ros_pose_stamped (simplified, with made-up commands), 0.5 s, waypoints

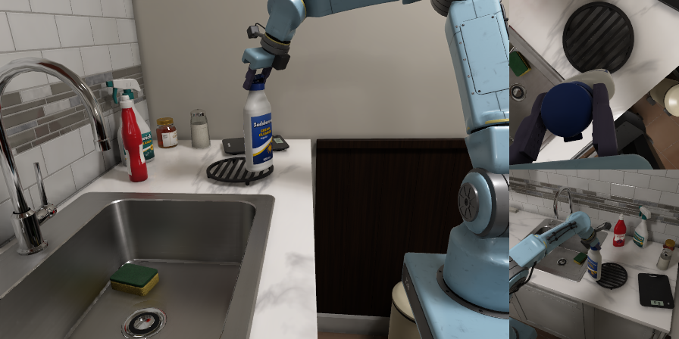R 513 -305 436, 41 -27 -87, -54 -84 0, 42. Base. Camera 377 616 553, 16 -92 -35, -99 -16 -4
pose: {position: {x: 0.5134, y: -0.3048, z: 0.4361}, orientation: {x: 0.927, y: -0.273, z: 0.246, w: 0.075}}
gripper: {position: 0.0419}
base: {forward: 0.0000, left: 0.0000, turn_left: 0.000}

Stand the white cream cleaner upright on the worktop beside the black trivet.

pose: {position: {x: 0.4695, y: -0.4407, z: 0.4298}, orientation: {x: 0.879, y: -0.402, z: 0.233, w: 0.108}}
gripper: {position: 0.0324}
base: {forward: 0.0000, left: 0.0001, turn_left: 0.000}
